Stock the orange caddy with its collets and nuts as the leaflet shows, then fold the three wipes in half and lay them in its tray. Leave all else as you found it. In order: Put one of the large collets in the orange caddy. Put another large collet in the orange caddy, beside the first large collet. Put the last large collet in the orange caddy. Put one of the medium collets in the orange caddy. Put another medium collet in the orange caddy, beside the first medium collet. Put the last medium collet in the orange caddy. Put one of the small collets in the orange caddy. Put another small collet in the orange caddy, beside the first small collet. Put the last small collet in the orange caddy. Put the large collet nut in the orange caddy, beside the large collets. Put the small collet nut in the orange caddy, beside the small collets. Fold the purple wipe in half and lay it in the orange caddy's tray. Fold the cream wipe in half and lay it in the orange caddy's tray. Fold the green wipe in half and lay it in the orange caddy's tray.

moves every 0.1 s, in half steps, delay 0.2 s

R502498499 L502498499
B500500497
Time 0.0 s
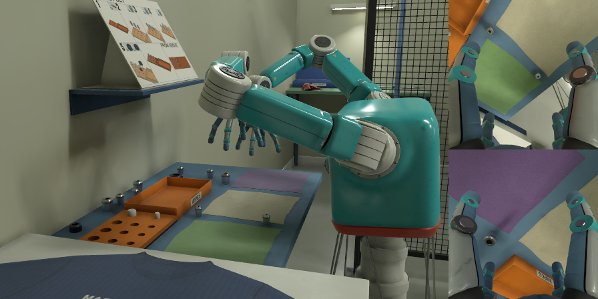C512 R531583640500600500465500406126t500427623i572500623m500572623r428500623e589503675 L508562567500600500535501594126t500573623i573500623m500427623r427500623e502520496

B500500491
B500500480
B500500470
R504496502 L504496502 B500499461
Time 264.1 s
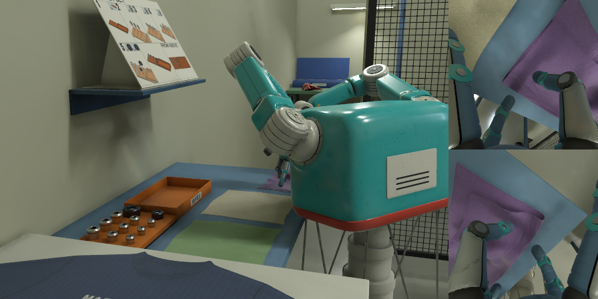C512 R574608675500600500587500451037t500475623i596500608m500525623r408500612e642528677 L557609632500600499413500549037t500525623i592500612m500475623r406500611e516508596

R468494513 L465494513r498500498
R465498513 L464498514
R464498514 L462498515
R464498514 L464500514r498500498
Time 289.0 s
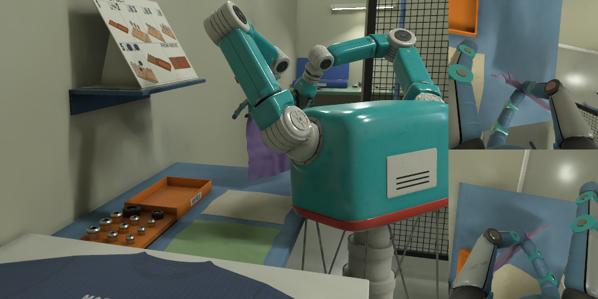C512 R567553670468585543549553431000t500493620i585500617m500505619r425500622e654498662 L524553640469585543451447569000t500507621i575500622m500494620r425500622e503484560

R504490491503506501500 L496492500504506502500
R500494493503504501500 L498492501503504501500
R500496496501504502500 L498494501
R501496497 L499496498500502500500
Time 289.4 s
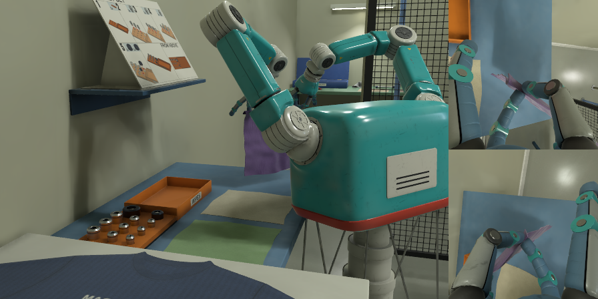C512 R568551668470583548544556430000t500493620i585500617m500505619r425500622e653495660 L523551640470582548457443570000t500507621i575500622m500494620r425500622e501484558

hold
hold
hold
hold
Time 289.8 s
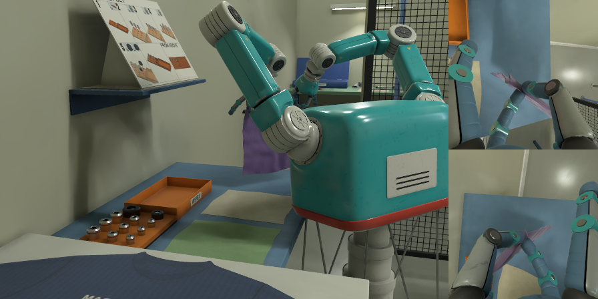C512 R567550668470582549542557430000t500493620i585500617m500505619r425500622e652495660 L523551641471582549458443570000t500507621i575500622m500494620r425500622e500484557

B500500506
B500500517
B500500530
R500496496 B500501541
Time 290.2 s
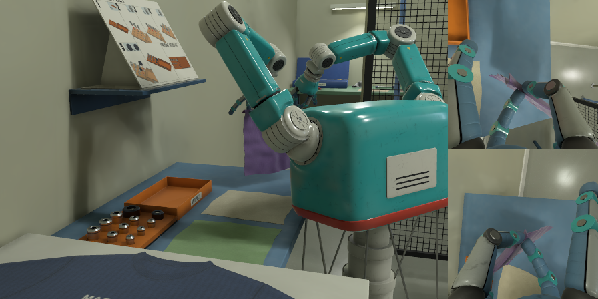C512 R567550668470582549543557430000t500493620i585500617m500505619r425500622e652495660 L522551640470582549457443570000t500507621i575500622m500494620r425500622e501484557

B500502551
L497498499 B500504559
R499498498 L499498498 B500505567
B500507571
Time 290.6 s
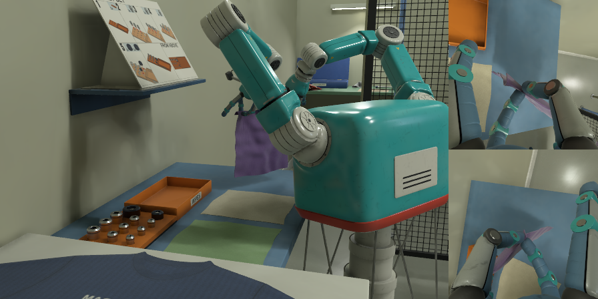C512 R556550663465582545550557435000t500493620i585500617m500505619r425500622e641495666 L514551631465582545450443565000t500507621i575500622m500494620r425500622e502484546

L501498497 B500510574
L499498498 B500512574
B499515571
B499518567
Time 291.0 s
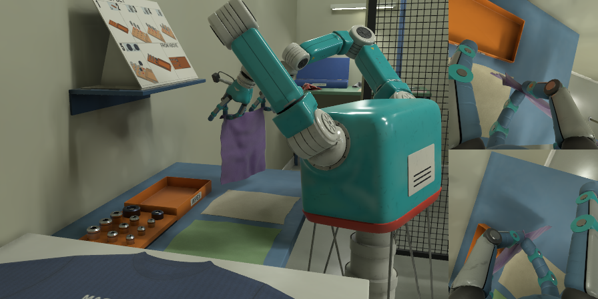C512 R535550652456582536563557448000t500493620i585500617m500505619r425500622e617495673 L501551611456582536437443552000t500507621i575500622m500494620r425500622e508484526

B498520562
B498523553
B497526547
B497528539
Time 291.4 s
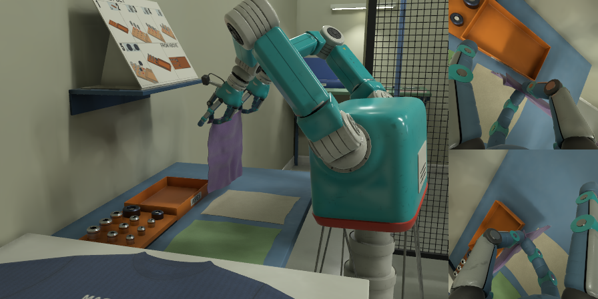C512 R516550637449582526573557463000t500493620i585500617m500505619r425500622e592495675 L492551590449582526427443537000t500507621i575500622m500494620r425500622e517484508

B496530530
B496531520
B496532515
L504496500
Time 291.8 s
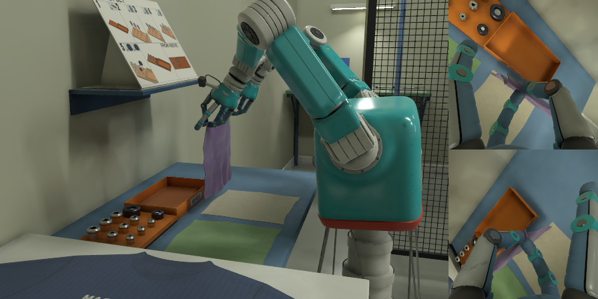C512 R507550627447582520577557471000t500493620i585500617m500505619r425500622e578495675 L489551578447582520423443529000t500507621i575500622m500494620r425500622e524484499

R504496500
hold
hold
hold
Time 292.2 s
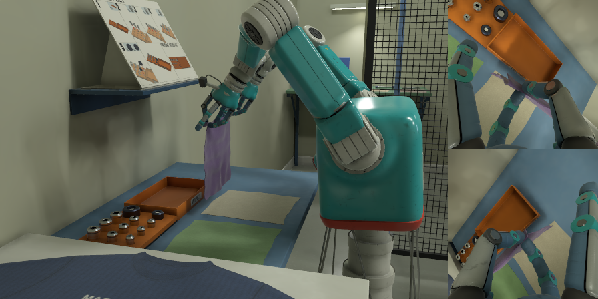C512 R507550626446582519577557473000t500493620i585500617m500505619r425500622e577495674 L489551577446582519422443527000t500507621i575500622m500494620r425500622e525484498

hold
hold
hold
hold
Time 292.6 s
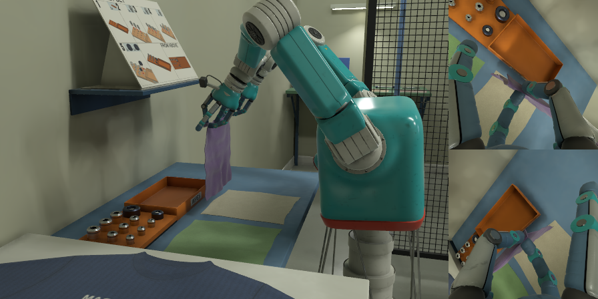C512 R507550625446582518578557473000t500493620i585500617m500505619r425500622e577495674 L490551576446582518422443527000t500507621i575500622m500494620r425500622e526484498

B500500500
hold
hold
hold
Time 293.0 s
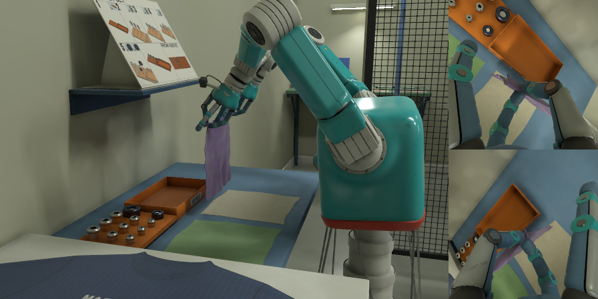C512 R506550625446582518578557473000t500493620i585500617m500504619r425500622e576495674 L489551576446582518422443527000t500507621i575500622m500494620r425500622e526484498

hold
hold
hold
hold
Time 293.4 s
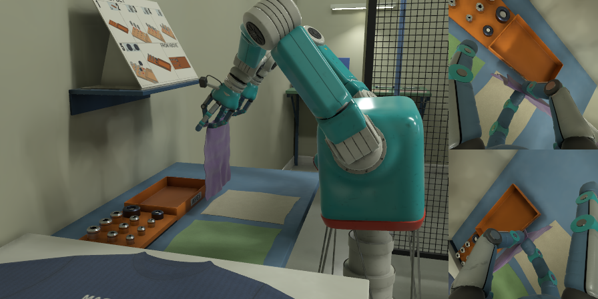C512 R506550625446582518578557473000t500493620i585500617m500505619r425500622e576495674 L490551575446582518422443526000t500507621i575500622m500494620r425500622e526484498

R503496501
hold
hold
hold
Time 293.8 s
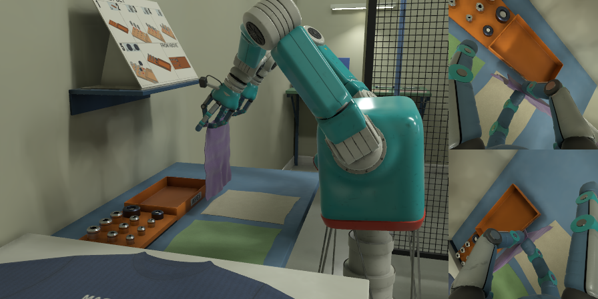C512 R506550625446582518578557473000t500493620i585500617m500505619r425500622e576495674 L490551575446582518422443526000t500507621i575500622m500494620r425500622e526484498

hold
hold
hold
hold
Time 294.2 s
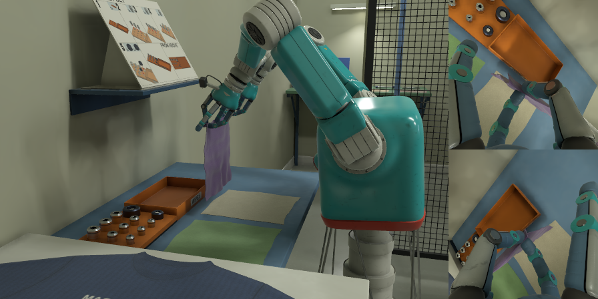C512 R506550625446582518578557473000t500493620i585500617m500505619r425500622e576495674 L489551575446582518422443526000t500507621i575500622m500494620r425500622e526484498

hold
hold
hold
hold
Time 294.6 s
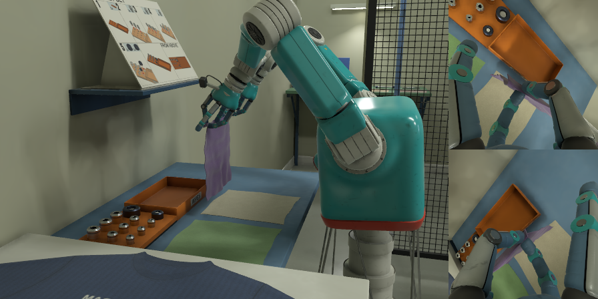C512 R506550625446582518578557473000t500493620i585500617m500504619r425500622e576495674 L489551575446582518422443526000t500507621i575500622m500494620r425500622e526484498

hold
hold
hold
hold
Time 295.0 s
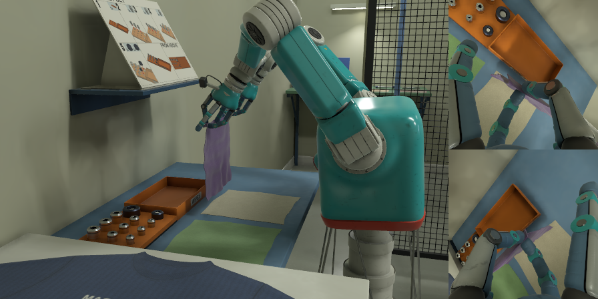C512 R506550625446582518578557473000t500493620i585500617m500504619r425500622e576495674 L489551575446582518422443526000t500507621i575500622m500494620r425500622e526484498

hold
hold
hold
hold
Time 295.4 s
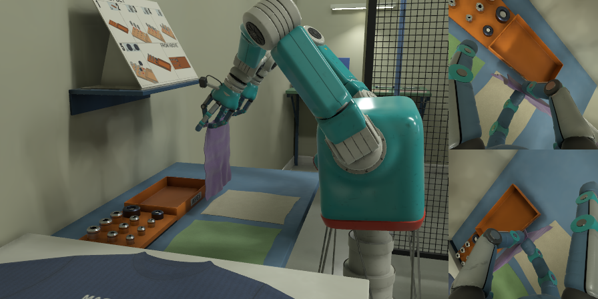C512 R506550625446582518578557473000t500493620i585500617m500504619r425500622e576495674 L489551575446582518422443526000t500507621i575500622m500494620r425500622e526484498

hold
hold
R502498499
hold
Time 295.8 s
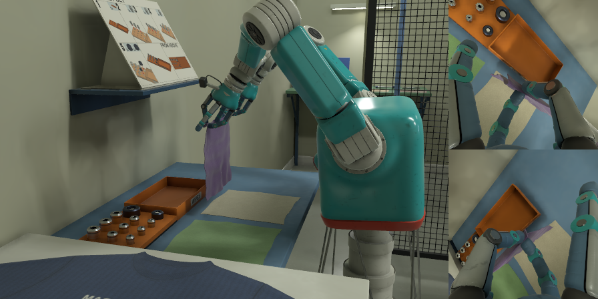C512 R506550625446582518578557473000t500493620i585500617m500504619r425500622e576495674 L489551575446582518422443527000t500507621i575500622m500494620r425500622e526484498

hold
hold
hold
hold
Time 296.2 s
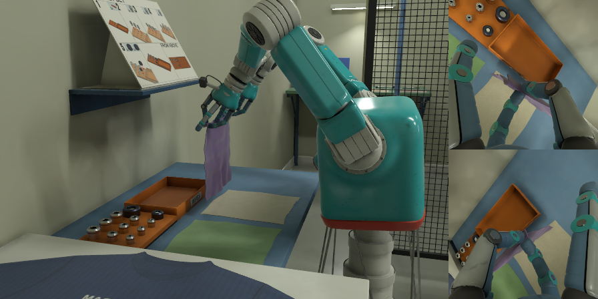C512 R506550625446582518578557473000t500493620i585500617m500504619r425500622e576495674 L489551576446582518422443527000t500507621i575500622m500494620r425500622e526484498

hold
hold
hold
hold
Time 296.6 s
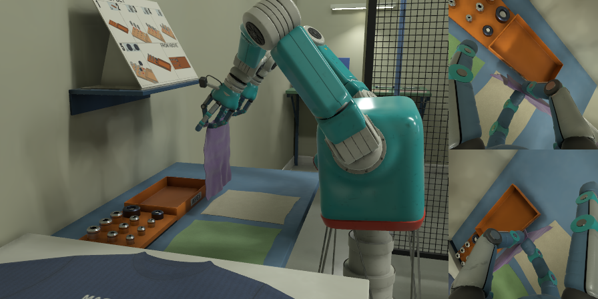C512 R506550625446582518578557473000t500493620i585500617m500504619r425500622e576495674 L489551576446582518422443527000t500507621i575500622m500494620r425500622e526484498

hold
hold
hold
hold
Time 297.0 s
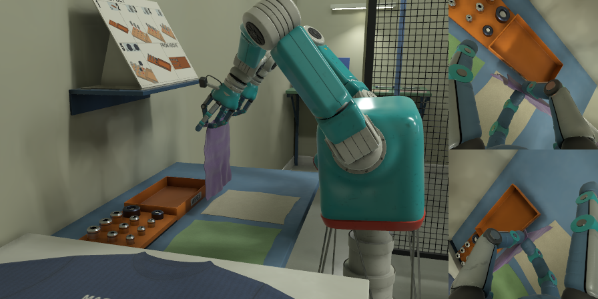C512 R506550625446582518578557473000t500493620i585500617m500504619r425500622e576495674 L489551576446582518422443527000t500507621i575500622m500494620r425500622e526484498

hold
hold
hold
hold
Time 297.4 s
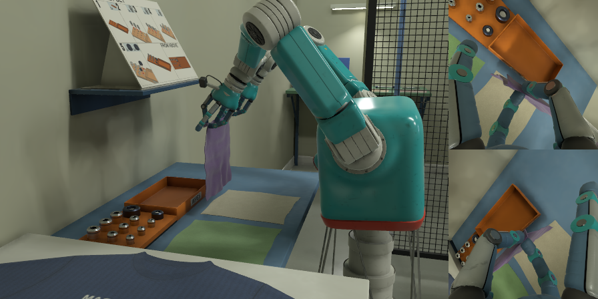C512 R506550625446582518578557473000t500493620i585500617m500504619r425500622e576495674 L489551576446582518422443527000t500507621i575500622m500494620r425500622e526484498

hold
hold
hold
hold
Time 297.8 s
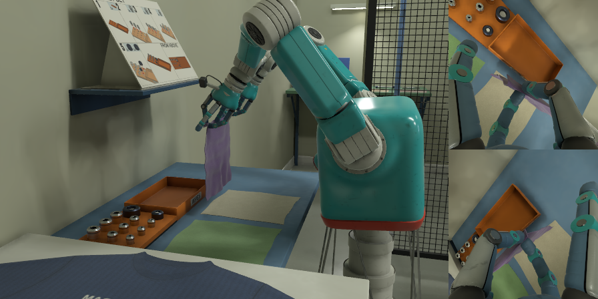C512 R506550625446582518578557473000t500493620i585500617m500504619r425500622e576495674 L489551576446582518422443527000t500507621i575500622m500494620r425500622e526484498

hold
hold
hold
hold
